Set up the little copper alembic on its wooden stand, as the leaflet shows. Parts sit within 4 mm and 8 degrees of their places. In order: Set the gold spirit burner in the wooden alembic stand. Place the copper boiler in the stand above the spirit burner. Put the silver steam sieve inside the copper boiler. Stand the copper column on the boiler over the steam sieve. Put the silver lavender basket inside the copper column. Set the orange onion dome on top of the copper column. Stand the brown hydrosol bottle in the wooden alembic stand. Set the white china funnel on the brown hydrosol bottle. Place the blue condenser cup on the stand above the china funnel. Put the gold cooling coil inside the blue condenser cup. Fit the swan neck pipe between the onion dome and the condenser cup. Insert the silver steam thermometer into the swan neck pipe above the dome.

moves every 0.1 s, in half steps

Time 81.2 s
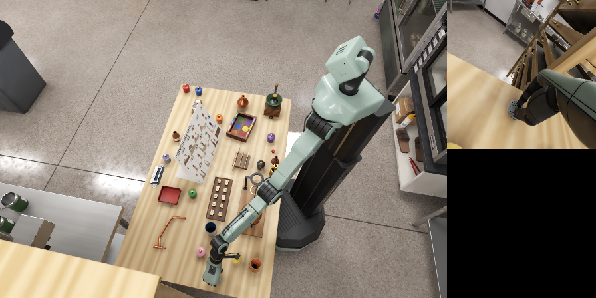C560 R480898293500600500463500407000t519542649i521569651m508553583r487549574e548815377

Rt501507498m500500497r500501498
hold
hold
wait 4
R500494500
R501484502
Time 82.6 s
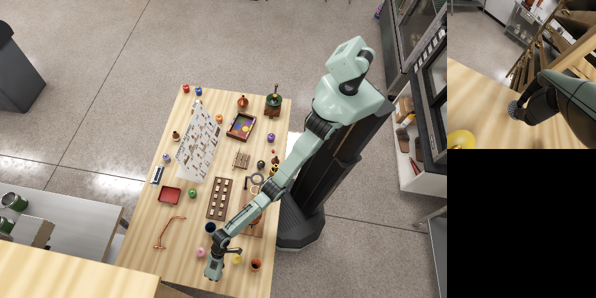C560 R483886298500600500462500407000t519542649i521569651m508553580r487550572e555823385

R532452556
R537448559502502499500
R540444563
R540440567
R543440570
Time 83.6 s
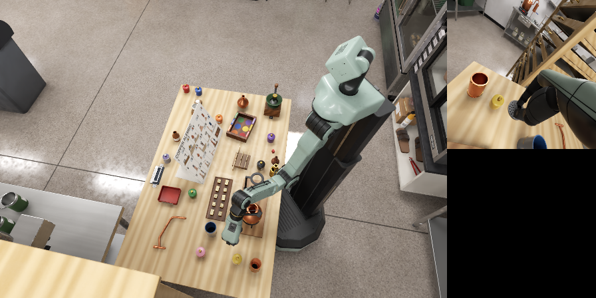C560 R506855334499600499459499409000t519542649i521569651m508553580r487550572e576838408

R548450571
R549458576
R551466579502498499500
R554472579503496498500
R551480579503494498500
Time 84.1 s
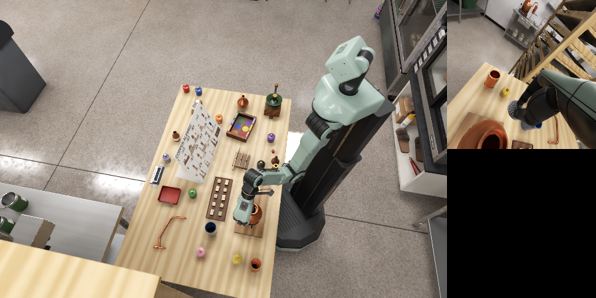C560 R520843355499600500459499409000t519542649i521569651m508553580r487550572e586840417

R547488572502494499500
R538500561
R528508544503496498500
R515512524
R503512508
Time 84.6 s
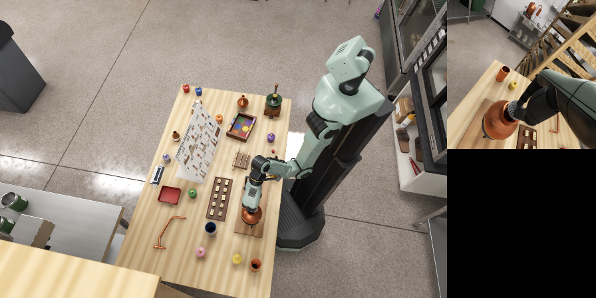C560 R529843370499600500463500407000t519542649i521569651m508553580r487550572e597841423

hold
hold
hold
hold
hold
R500502500
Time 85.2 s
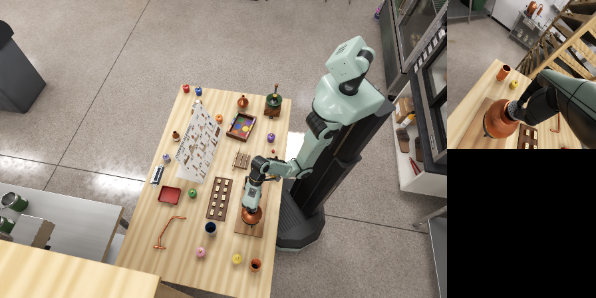C560 R529844370500600501463501407000t519542649i521569651m508553580r487550572e597842423

R500506500497500500500
R500510500
R501512502498500501500
R500510500498500501500
R500510500
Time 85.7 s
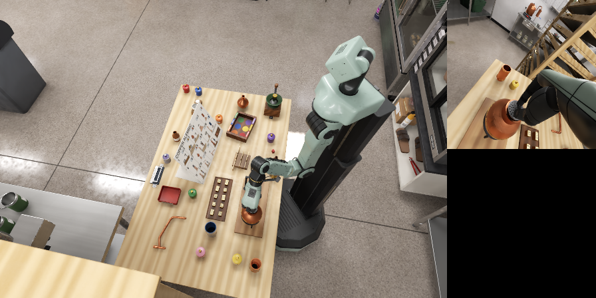C560 R529847370500600499463499407000t519542649i521569651m508553580r487550572e600842424

R500512500
R500512500
R500510500
R500510500t502507499r500501499
R500510500
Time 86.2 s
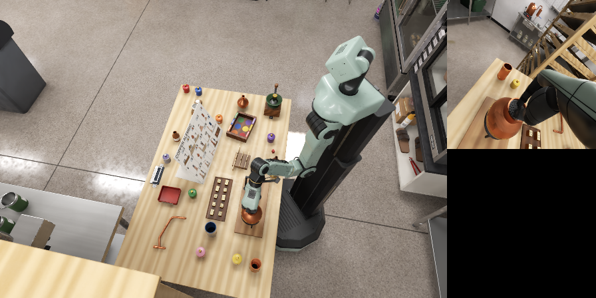C560 R529850370500600499463499407000t520541649i521569651m508553580r487550572e602841424

R500508500
R500506500
R501504502
hold
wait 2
R500498500t500504499i500496499
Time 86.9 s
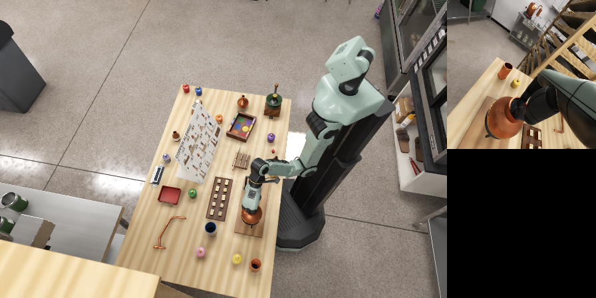C560 R529851370500600499463499407000t520541650i521569651m508553580r487551571e603841425

R500494500t500499500i500499500
R500490500i500501500
R500486500t500499500
R500482500t500499500i500501500
R500478500t500499500i500501500
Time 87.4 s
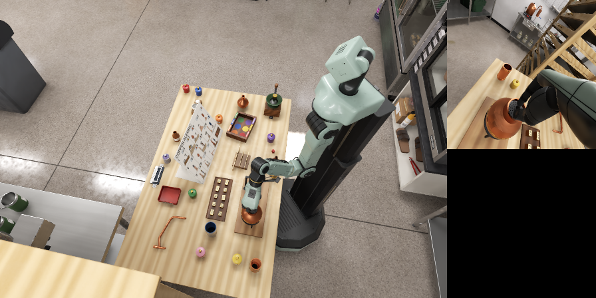C560 R529848370500600499463499407003t520540650i521570651m508553580r487551571e601842424

R500474500t500496499i499505499m500500502r500499502
R499470498t500498499i500504499m500501504r500498505
R500474500t500500499i500502499m500501504r500499506
R500482500m500500503r500499505
R500492500m500500503r500500503
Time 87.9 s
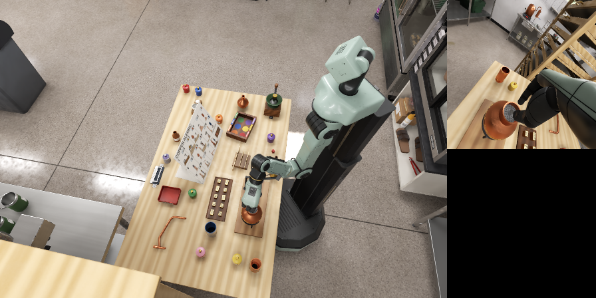C560 R529841370499600499463499407006t520538649i521574650m508554585r487549577e596841422

Rr500500502
Rm500500503
hold
E501501
Rm500499501 E514502
Rm500499501 E539505
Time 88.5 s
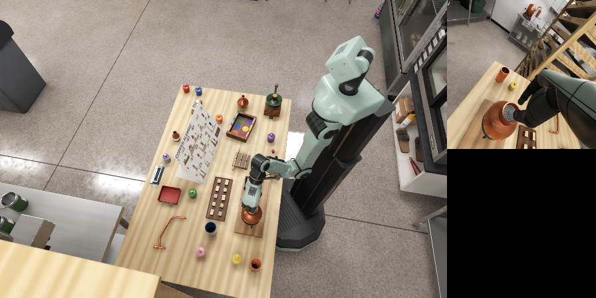C560 R529841370500600499463499407006t520538649i521573650m508553588r487549579e596841422

E571509
E602513
E627517
E644519
E652520
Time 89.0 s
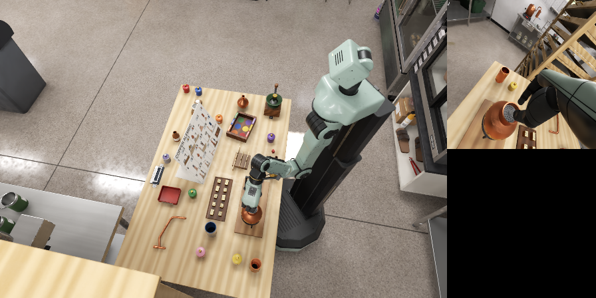C560 R529841370500600499463499407005t520538649i521573650m508552589r487549579e596841422

E649519
E637517
E615515
E586511
E552507
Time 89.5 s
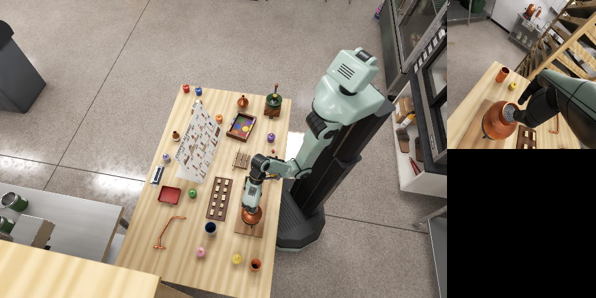C560 R529841370500600499463499407005t520538649i521573650m508552589r487549579e596841422

hold
hold
hold
hold
hold
hold
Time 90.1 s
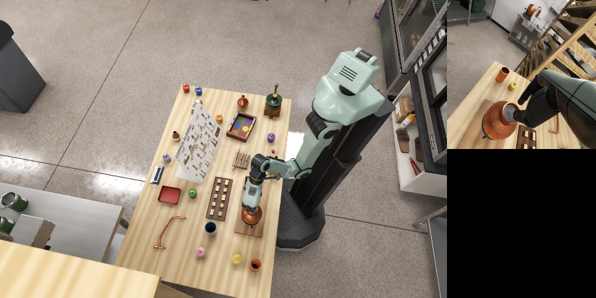C560 R529841370500600499463499407005t520538649i521573650m508552589r487549579e596841422

R496498483500498503500t500498500i500503500
R494496465500494506500t500494500i499506500
R494496454498484511500t500491500i499509500
R495498449497476519500t500490500i498510500
R498498449495474520500t500489500i499511500
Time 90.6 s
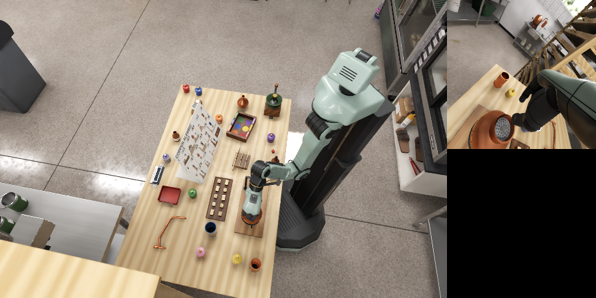C560 R527841359489599497476495403020t520528649i520584650m508552589r487549579e593841421

R501500449495474520500t500489500i499511500
R503504446495472520500t500488500i500511500
R505508442495472520500t500489500i500511500
R507518436495472520500t500489500i500511500
R510528430497470519500t500489500i500510500
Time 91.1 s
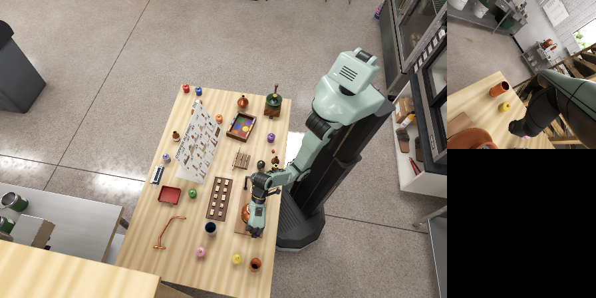C560 R528843342473596489504490401047t519511649i520602650m508552589r487549579e593841419

R511540426499470516500
R512550422501470514500t500496500
R515554419502468513500
R516552417503470511500
R516548417505470510500
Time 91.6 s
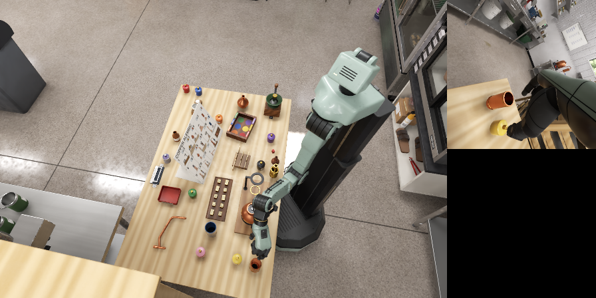C560 R531857320465592483534496406055t519505649i520606650m508552589r487549579e590841414

R516548420505472510500
R511546437502480507500
R508542459502486504500
R503532481500492503500
R500518494
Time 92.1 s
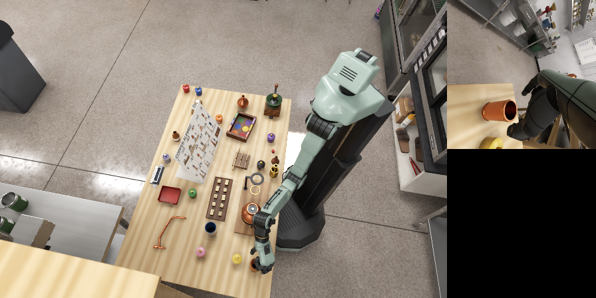C560 R534867307463591481547501412055t519505649i520606650m508552589r487549579e587839407

R500508500
hold
hold
hold
hold
R497514500t500504500i500496500
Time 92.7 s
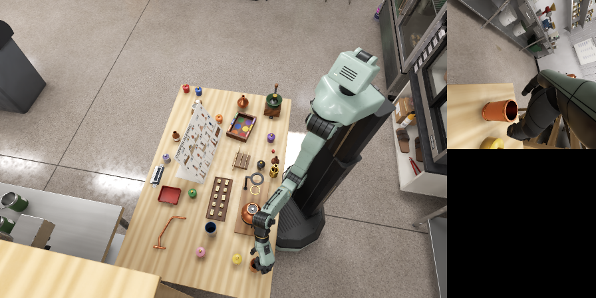C560 R534868307463591480547500412055t519505649i520606650m508552589r487549579e587840408

R493530499t500506500i500495500
R493544496i500495500
R494546497t500505500i500495500
R497536500t500504500i500495500
R500520500t500504500i500495500
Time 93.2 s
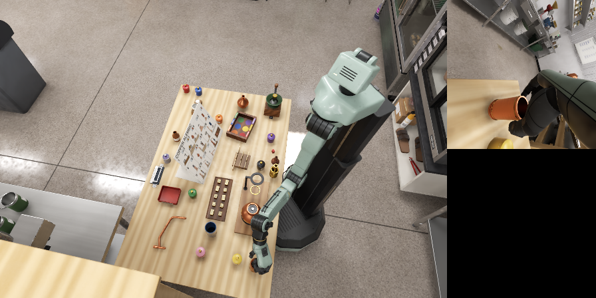C560 R532879306463591480547500412043t519513649i520598650m508552589r487549579e587840408

R500508500t500504500i500495500
Rt500504500i500495500
Rt500504500i500495500
Rt500504500i500495500
Rt500504500i500495500
Rt500499500i500499500
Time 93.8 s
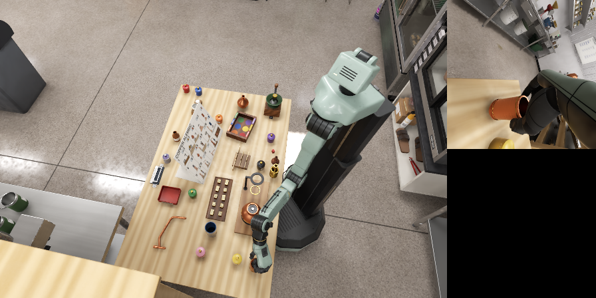C560 R532879306463591480547500412034t519518649i520590650m508552589r487549579e587840409

Rt501504499i501495499
Rt501511499i501489499m500500496r500500497
Rt501516498i502485498
Rm500500496r500500496
Rt501517498i502484497m500500496r500500497
Rm500500496r500500497
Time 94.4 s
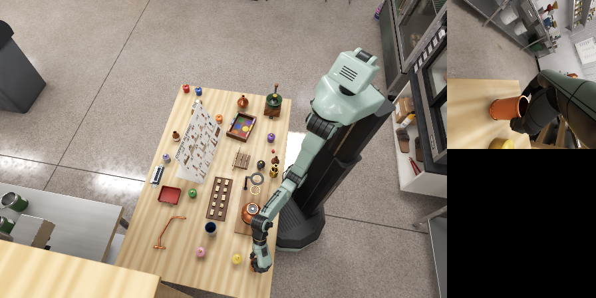C560 R532879306463591480547500412031t520520649i520588650m508553583r487549574e587840409

R500498500m500500496r500500497
R500492500m500500496r500501497
R500482500
R496466502m500500497r500501497
R492454506499502499500
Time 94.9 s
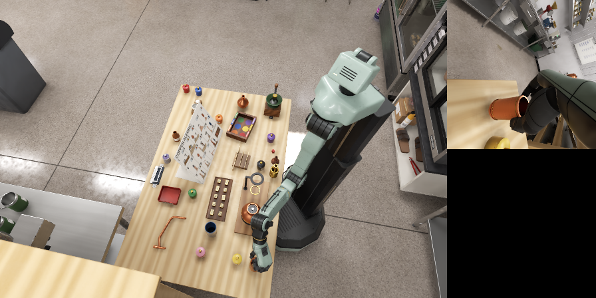C560 R531874307463591480547500412031t520520649i520589650m508553578r487550570e587840408

R481442518499504499500m500501498r500501497
R466438531500508500500
R457436544501512501500
R454440553500514500500
R447456560500514500500
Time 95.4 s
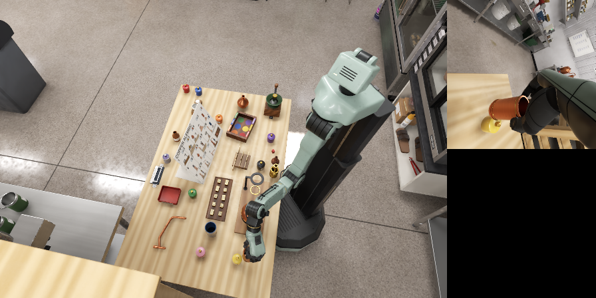C560 R521858318461591483538499408032t520520649i520589650m508554576r487551568e584839408

R440476562503514500500
R444492555503514500500
R454502544500512500500
R470506530
R485504516501502501500
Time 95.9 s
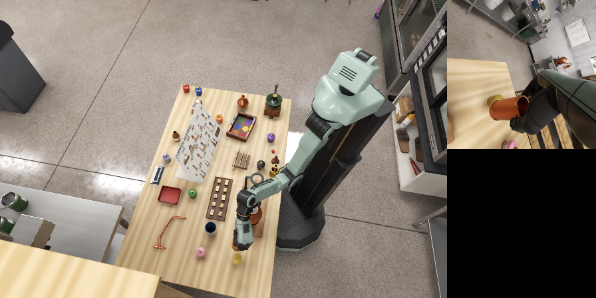C560 R509857330460591487530499405032t520520649i520589650m508554576r487551568e582839411

R495500506
hold
hold
hold
B496500504
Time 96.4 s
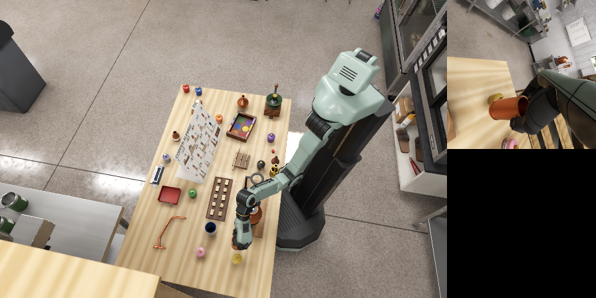C560 R509857330460591487530500405032t520520649i520589650m508554576r487551568e581839411

B488500511
B479500518
B472499525
B465499533
R504498501 B458498538
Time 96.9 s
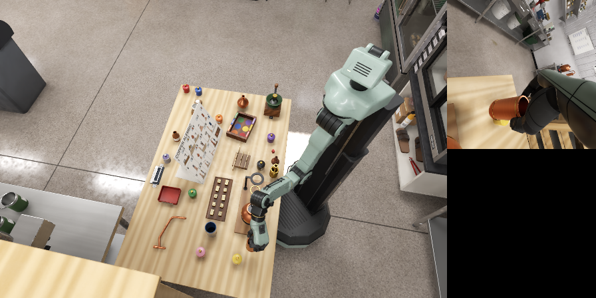C560 R531857328461591484538500408032t520520649i520589650m508554576r487551568e594839414

B452498542
B447498545
R504496502 B443498548
B441497552
B439497554
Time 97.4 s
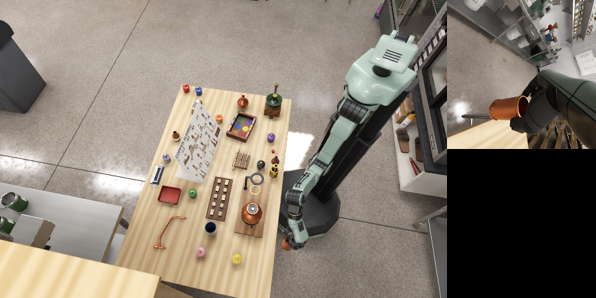C560 R579857330465591477555500416032t520520649i520589650m508554576r487551568e623839426

B439497552
B440497551
B442497550
B445497547
B449498543
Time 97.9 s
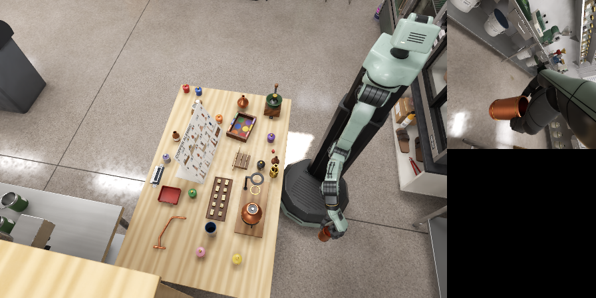C560 R627857342470591470570500429032t520520649i520589650m508554576r487551568e652839445

B454498538
B461498534
B468499528
R496500499 B476499520
B483499514
